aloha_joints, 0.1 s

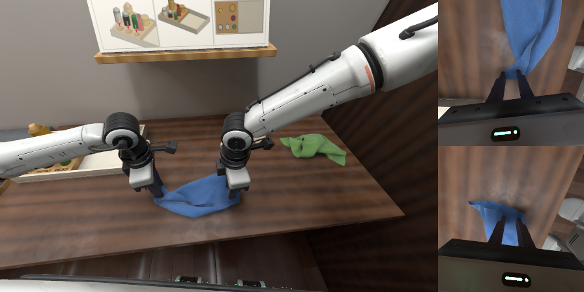R joints 115 4 -131 105 110 -48 161, 381 -21 824, 0 0 -100, -98 -22 0, 30. L joints 64 53 -77 121 -107 91 -4, 375 213 820, 0 0 -100, -94 -35 0, 30. Torso joints 336. Base. Head 3 49. Camera 148 4 1303, 66 3 -75, 5 -100 0
[1.125, 0.931, -1.339, 2.108, -1.863, 1.591, -0.075, 0.24, 2.000, 0.066, -2.292, 1.826, 1.920, -0.839, 2.810, 0.23, 0.336, 0.000, 0.000, 0.000, 0.052, 0.850]

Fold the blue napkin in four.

[1.123, 0.932, -1.340, 2.108, -1.865, 1.589, -0.075, 0.24, 1.999, 0.065, -2.294, 1.825, 1.918, -0.838, 2.811, 0.23, 0.336, 0.000, 0.000, 0.000, 0.050, 0.848]
